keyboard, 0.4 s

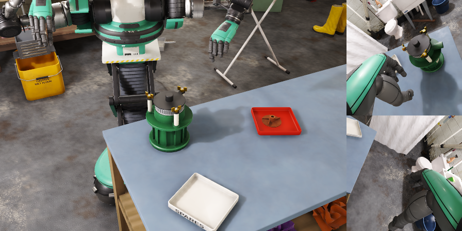R -436 541 1165, -1 100 -1, 14 -1 -99, 96, tips 15 -12 123, 21 106 124, 4 106 125, -13 107 122, -28 104 102. L 172 633 1186, 0 100 -1, 68 0 73, 20, tips 15 -23 124, 15 -71 125, 6 -44 74, -10 -40 66, -22 -39 59. Base. Camera 1782, 0 61 79, 100 -1 0

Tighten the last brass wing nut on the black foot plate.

L> d10 r5 w12 e1 x1
